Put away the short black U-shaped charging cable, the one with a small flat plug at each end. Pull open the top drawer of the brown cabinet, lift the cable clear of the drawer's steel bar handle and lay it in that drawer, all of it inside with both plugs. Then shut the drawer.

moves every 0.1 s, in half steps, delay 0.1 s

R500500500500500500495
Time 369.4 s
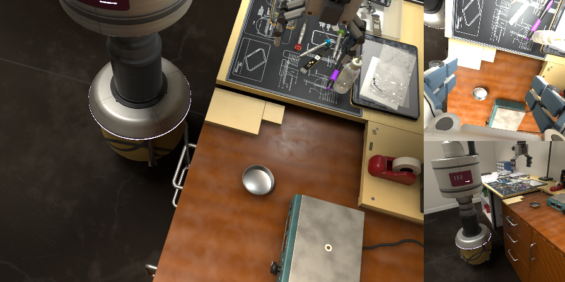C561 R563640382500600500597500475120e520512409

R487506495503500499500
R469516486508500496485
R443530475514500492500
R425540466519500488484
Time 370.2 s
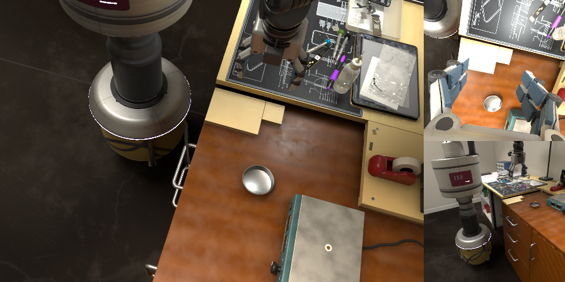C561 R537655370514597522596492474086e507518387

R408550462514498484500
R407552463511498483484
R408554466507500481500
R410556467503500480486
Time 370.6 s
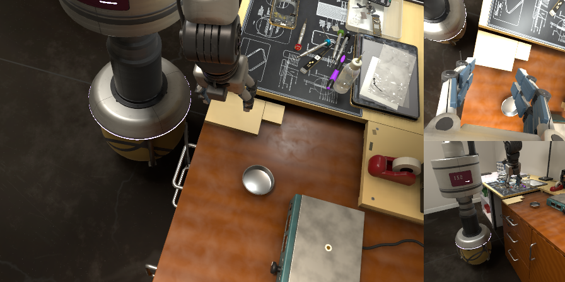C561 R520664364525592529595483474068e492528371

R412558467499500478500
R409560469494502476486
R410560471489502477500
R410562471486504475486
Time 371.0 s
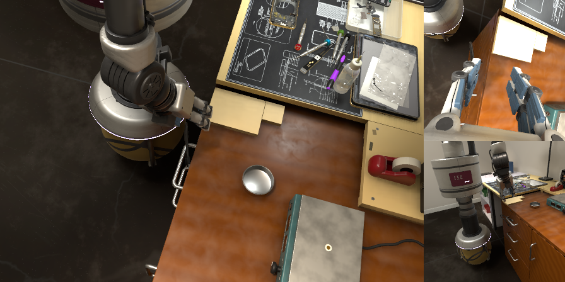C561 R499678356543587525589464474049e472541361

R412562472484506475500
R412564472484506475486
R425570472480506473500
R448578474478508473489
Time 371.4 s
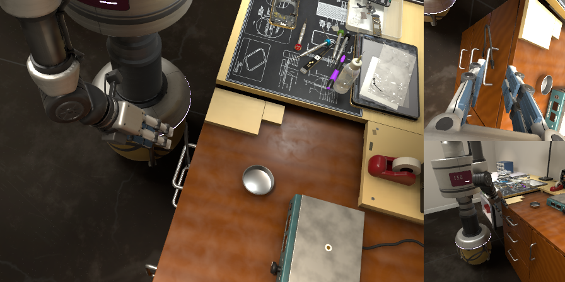C561 R484690351558580514581446475033e449558357

R484584479476508474500
R517588483475508476496
R536576490480508480500
R536554494484506486500
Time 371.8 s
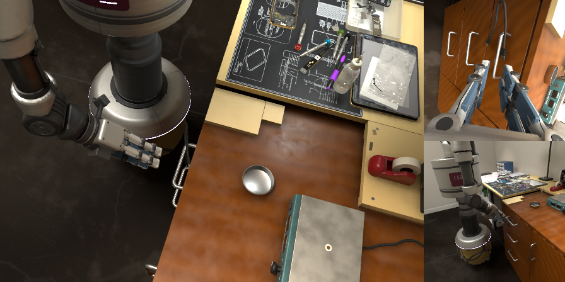C561 R485709347573568498567428481026e441582359

R525530496490504492500
hold
R504502500
hold
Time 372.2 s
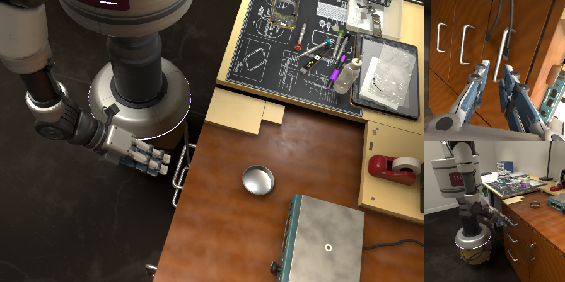C561 R487711347574567495565426482026e442587360

hold
R513508499
R528518500500498500500
R536526501
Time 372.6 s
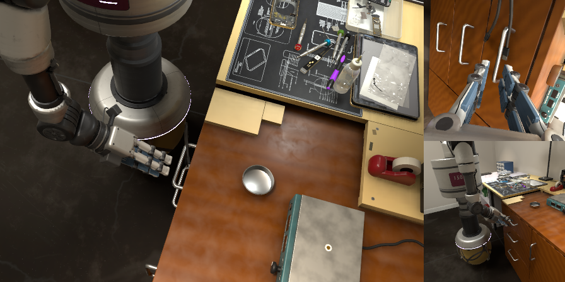C561 R490713347574567495565426482026e444589360

R537528499500498500500
R533524497
R528518500500498500500
R515510499
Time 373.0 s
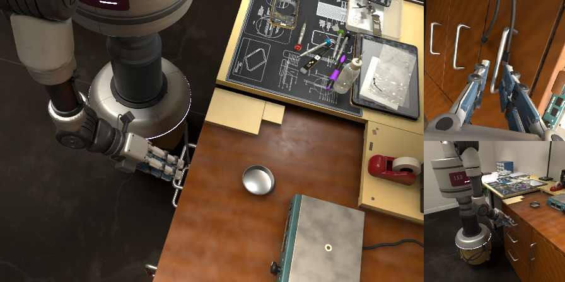C561 R497718347574567496565426483026e451594360

R504504500
hold
R500500500500500500474
hold
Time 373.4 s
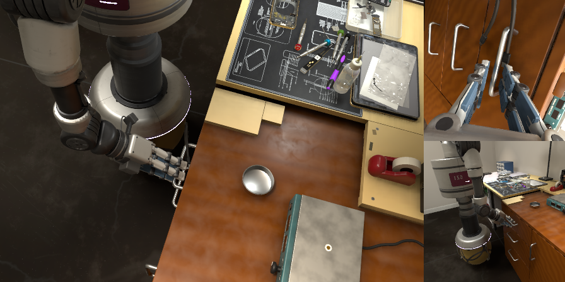C561 R498719346574567497565426483025e451595360

hold
hold
hold
hold
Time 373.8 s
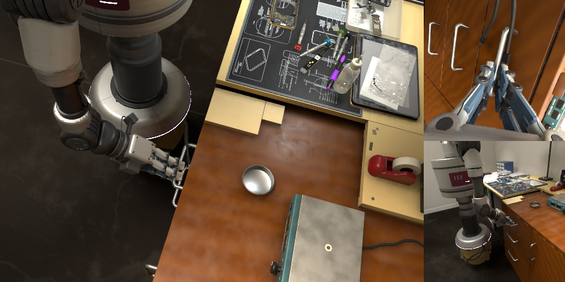C561 R498719346574567497565426484010e451595360

hold
hold
hold
hold
R486500503
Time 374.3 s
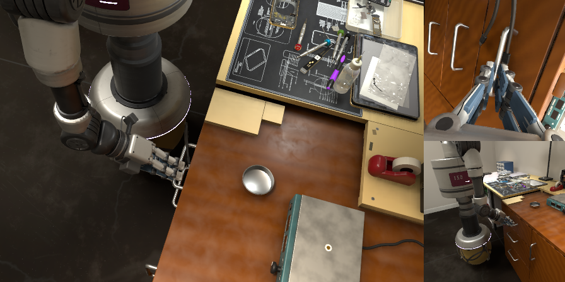C561 R498719346574567497565426484010e451595360

R472500507
R448500513
R432502517
R418502521
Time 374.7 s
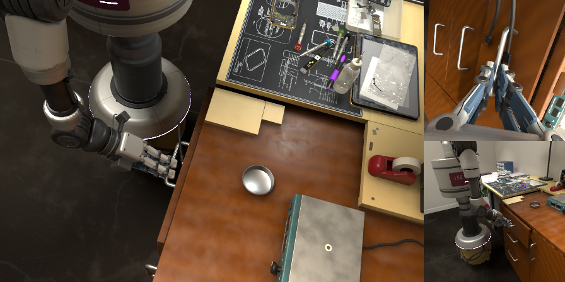C561 R490719349575566497565426484010e444595362

R413500523
R410500524
R408502524
R411502522
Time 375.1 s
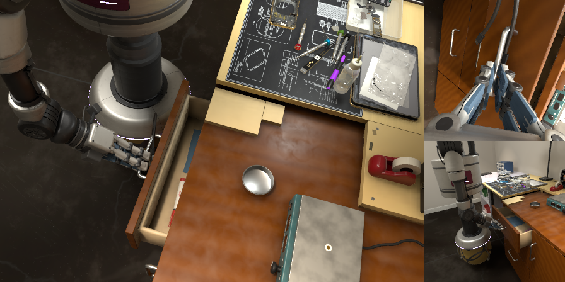C561 R469719354575566497565426484010e428595366

R413500523
R418500521
R425500519
R443500515
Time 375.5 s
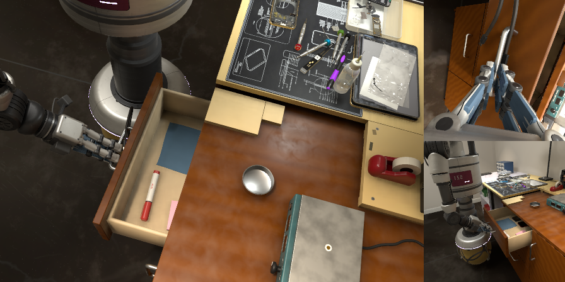C561 R455719357575566497565426484010e415596373

R460500511
R481500506
hold
hold
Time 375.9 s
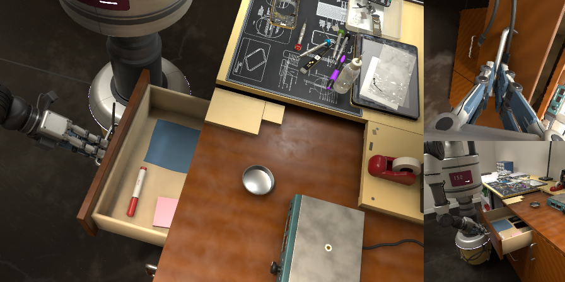C561 R449719359575566497565426484010e412596376

R500500500500500500500
hold
hold
hold
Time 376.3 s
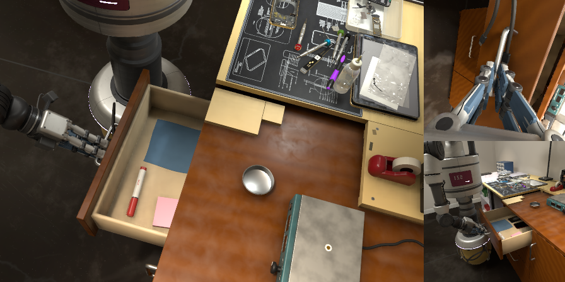C561 R449719359575566497565426484010e412596376

R500500500500500500510
hold
hold
hold
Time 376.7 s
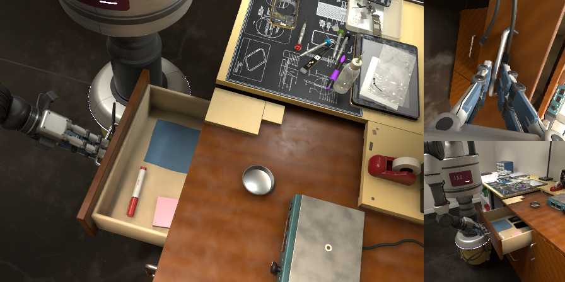C561 R449719359575566497565426484020e412596376

R500500500500500500504
R489490500500502500500
R473476503499502502503
R468464516502494507500
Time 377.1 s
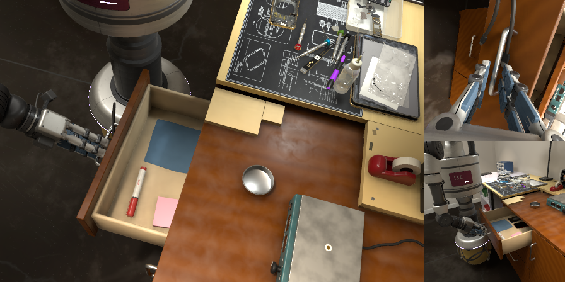C561 R446716359574567496566427484026e410593376

R480464537505484515500
R496470552507476522500
R510480559508474524500
R518486560508472524500
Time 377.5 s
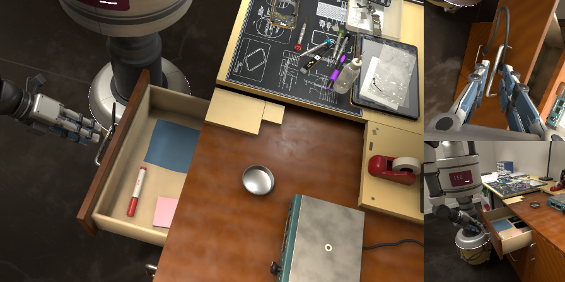C561 R445710368565576508576436491026e410580372

R520488561507472526500
R519488558505472525500
R518490556504474525500
R515492546503478520500
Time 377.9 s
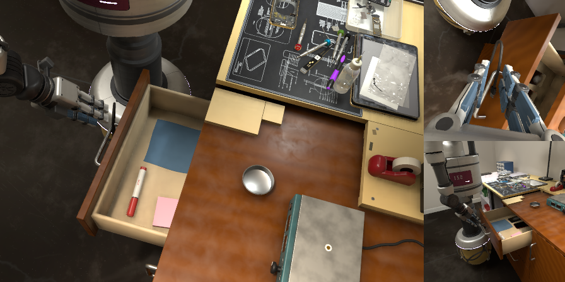C561 R449708382545586523588453506026e418571366

R511492534503484514500
R506496517502492507500
R504498508
hold
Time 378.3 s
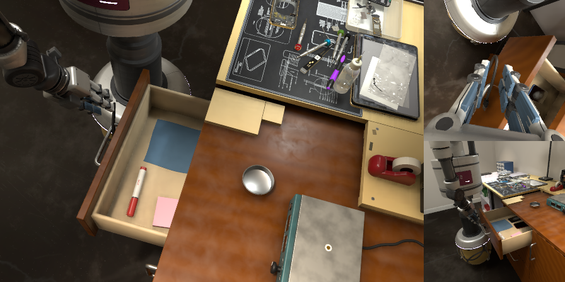C561 R450707385539588526590457510026e423568364

hold
R506516502500498500500
R513530505
R520540510500498500500
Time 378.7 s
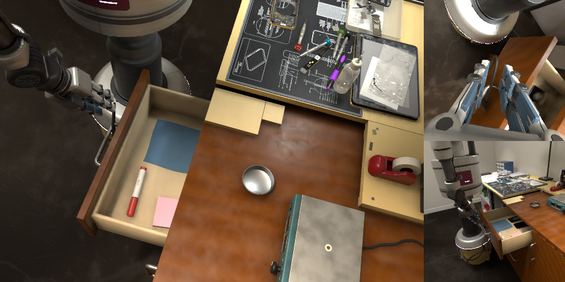C561 R451710386539588526590457511026e424571364

R520540510500498500500
R518538509
R512532507
R508518503
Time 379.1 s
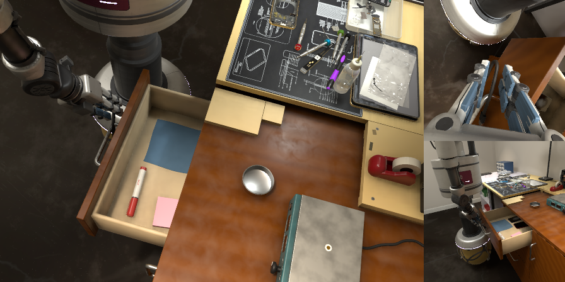C561 R455718388539588527590457512026e427579363

hold
hold
R500500500500500500474
hold
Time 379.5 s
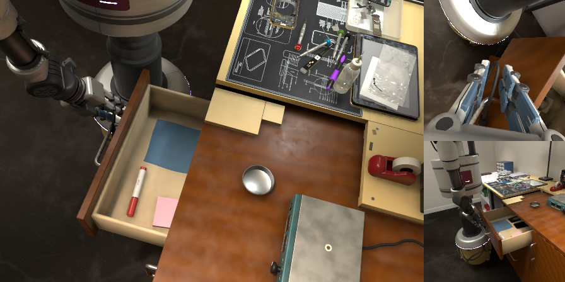C561 R455718388539588527590457512024e427580363

hold
hold
hold
hold
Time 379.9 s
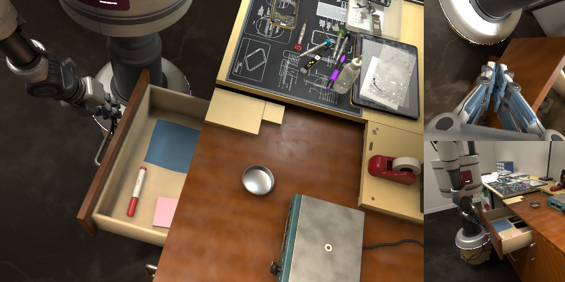C561 R455718388539588527589457512006e428580363

hold
hold
hold
hold
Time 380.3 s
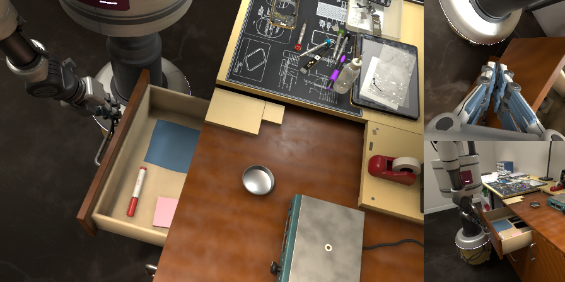C561 R455718388539588527590457512006e427580363

R495484507
R486470514
R466470524
R447476529
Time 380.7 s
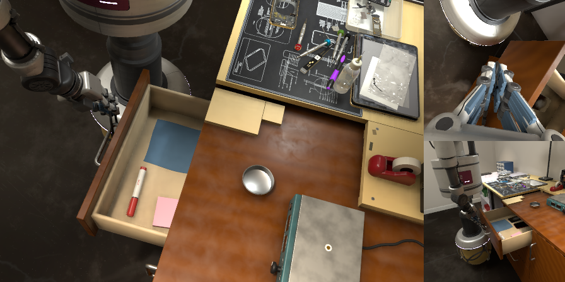C561 R451713391539588526589457512006e423576364

R446460520502508505500
R457434507507516511500
R477410494509522516500
R497400486511524517500
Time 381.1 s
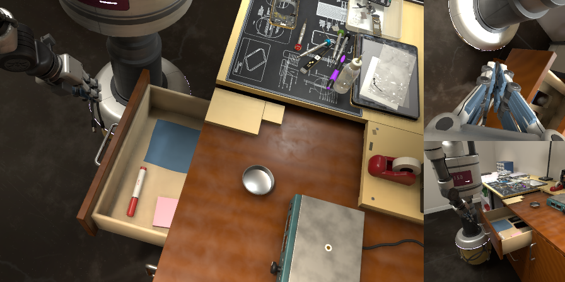C561 R443699392535590525593464499006e415562368

R522400480512526515500
R547406477512524513500
R568422478511520510500
R578438480510518508500
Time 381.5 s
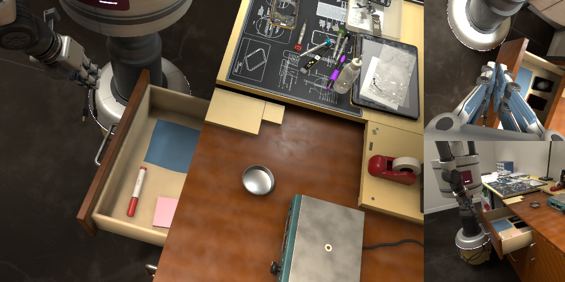C561 R453681388530591527595474482006e429542365

R568458484507514505500
R547472490504508501500
R524486494
hold
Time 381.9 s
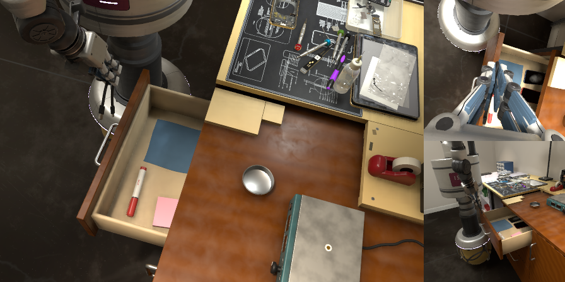C561 R461676386530591528594476477006e441535364

hold
R500500500
hold
R511504498
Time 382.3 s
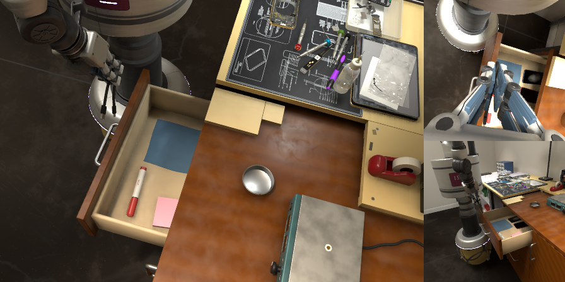C561 R461676386530591528594476477006e441535364

R528512493498502499500
R551522489497502497500
R573530487495500496500
R587540485495500496500
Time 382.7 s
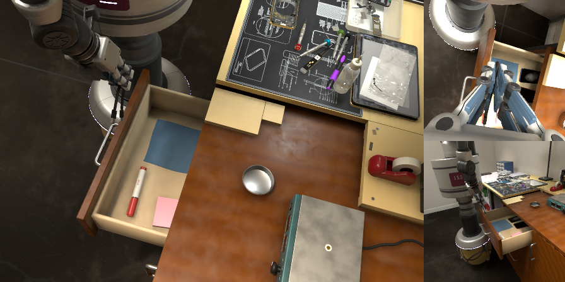C561 R473681384532591526594474477006e450540361

R590548482493502495500
R585558483493502495500
R578568484493502495500
R571578488495502496500
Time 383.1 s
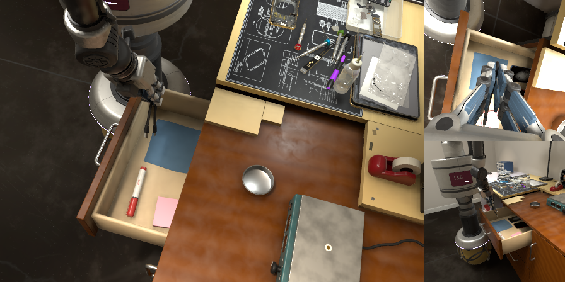C561 R490694381534591522593471477006e468552357

R560584488495502496500
R551588489495502496500
R543590493495502496500
R528584500
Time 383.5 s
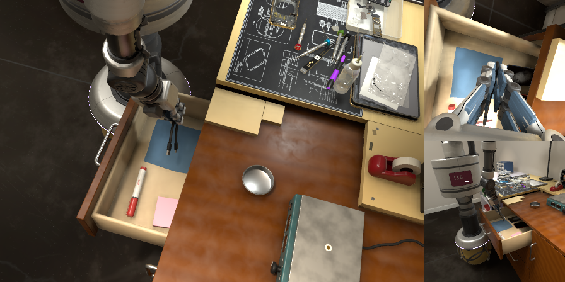C561 R500710379536591520592468477006e478570358

R506572507496500499500
R490560511
R482552515
R480544514
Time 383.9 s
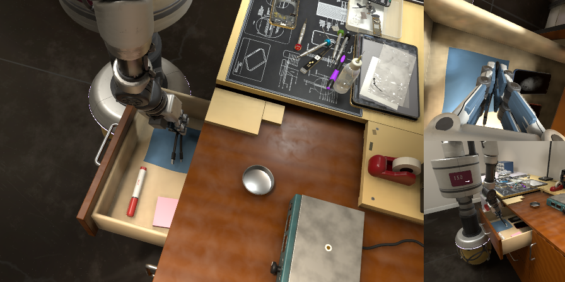C561 R499724381537591519592467477006e478584359

R481536510
R486526508
hold
R499502502500500500518
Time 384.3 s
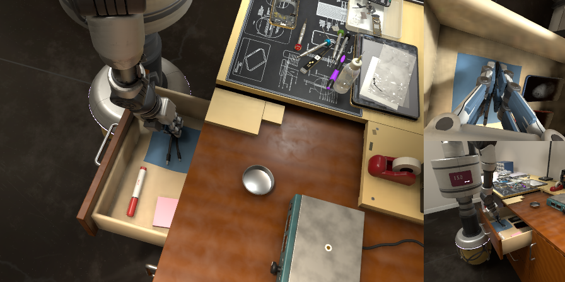C561 R496729383537591518592467477006e475589360

R500500500
hold
hold
hold
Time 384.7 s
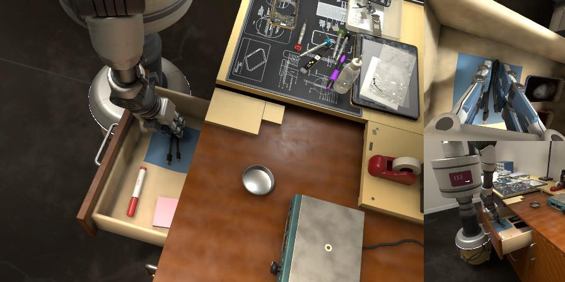C561 R496729383537591518592467477024e475589360

hold
hold
hold
R500496500500500500503
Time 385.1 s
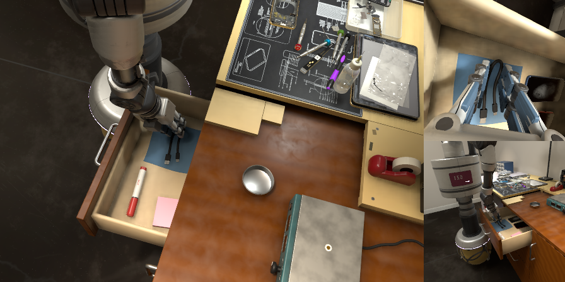C561 R496729383537591518592467477024e475589360

R496476500
R488450498500500500505
R476422491498502499500
R465406485496502500500
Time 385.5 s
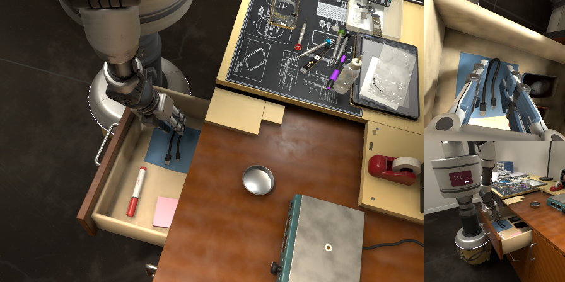C561 R493717382537591517591467477029e472580357

R453400478496502500500
R442404472494502500494
R428416471490502498500
R416430473487504500487
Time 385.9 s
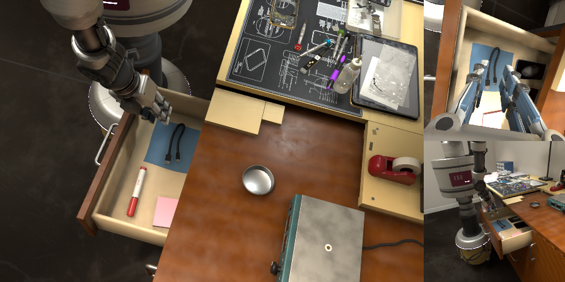C561 R482700377538592511591466477023e457560356

R402454477485506499500
R392478479485506501480
R386500486483506500500
R388518486483506500500
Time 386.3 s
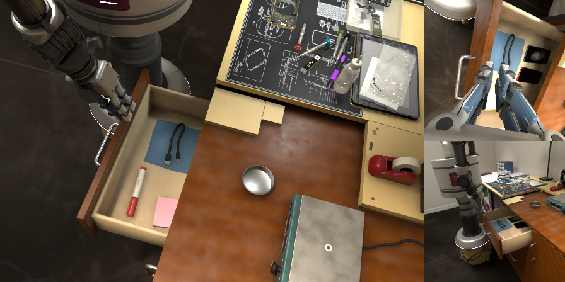C561 R461694373538592499590463477005e432553361

R400546487483506500500
R421574483487506501500
R455594483491504501500
R480600484496502500500
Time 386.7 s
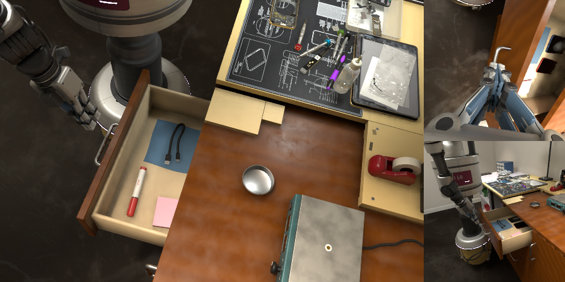C561 R444710369539591489589459478000e415567368

R494584487
R499558491
R500530496
hold
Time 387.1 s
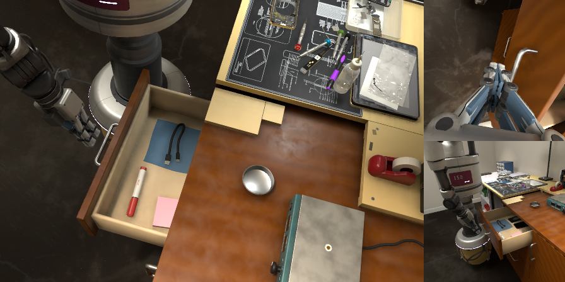C561 R444721368539591489589459478000e415580369

hold
hold
R514500497
R529500491
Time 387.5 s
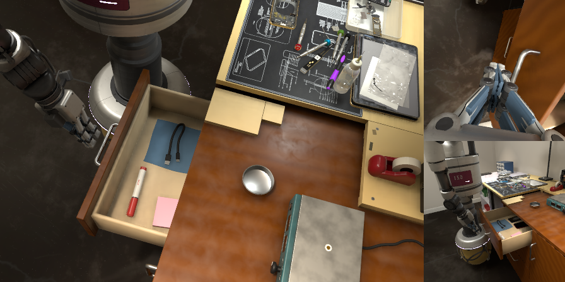C561 R445721367539592488589460478000e416580369

R540500489
R545500489
R559500485
R577500482
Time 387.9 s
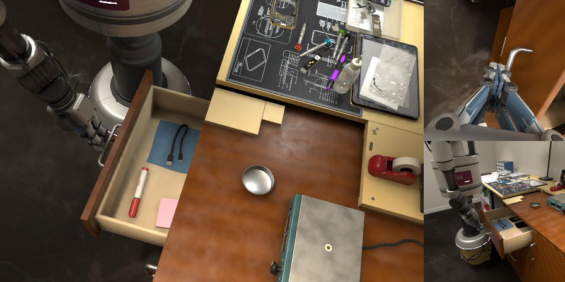C561 R456721365538592488589460478000e426580364

R592500476
R597500474
R601500474
R601500474
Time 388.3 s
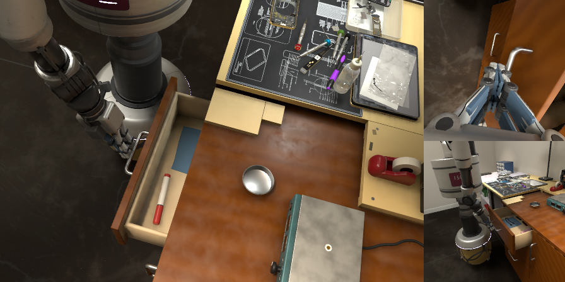C561 R473721360538592489589461478000e447580358

R594498475
R585498478
R568498483
R552498487499500497500
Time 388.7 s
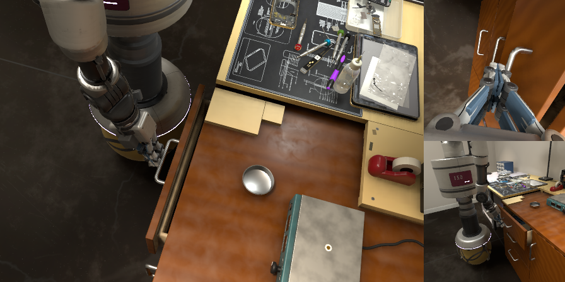C561 R489721356538592489589461478000e466580357

R538498490
R531500492
R524500494
R517500495
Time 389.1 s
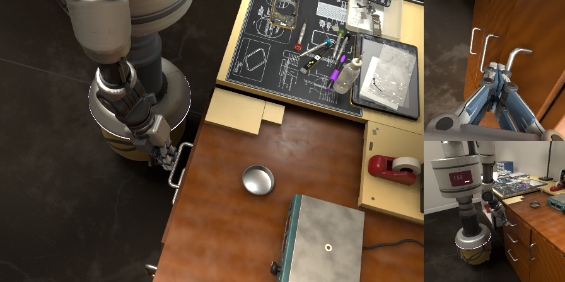C561 R496721355538592488589460478000e472580357

R514500497
R512500496
R510500497
hold
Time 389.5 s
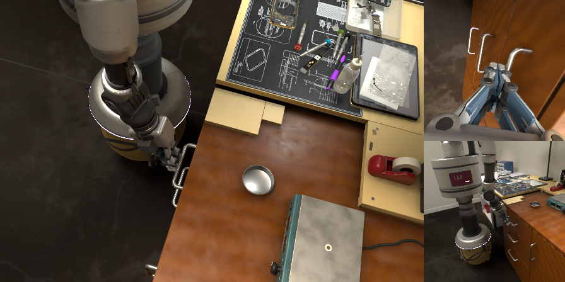C561 R497721354538592488589460478000e473580357

hold
R486496503
R460488509499500497532
R431470515
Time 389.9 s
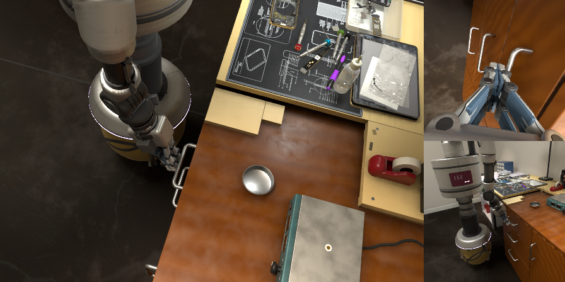C561 R494720355539591488589460478000e470579357

R416452514500502500540
R419436511502502501540
R429430508502500501540
R447440504500498500537
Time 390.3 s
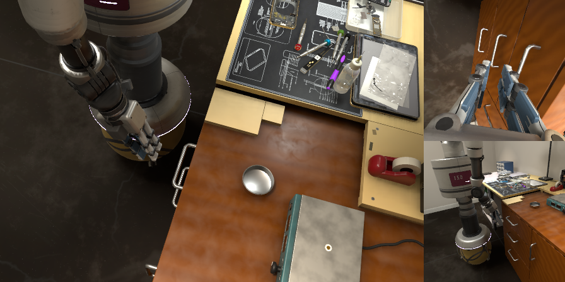C561 R476706357539591488589459477037e452567356

R464458504
R482480502
R494494500
R500500500
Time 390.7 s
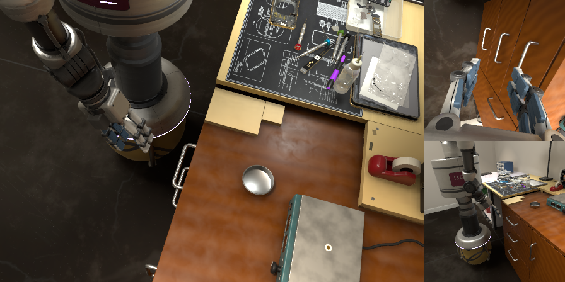C561 R473702358539591488589459478060e447562357

hold
hold
R500500500
hold
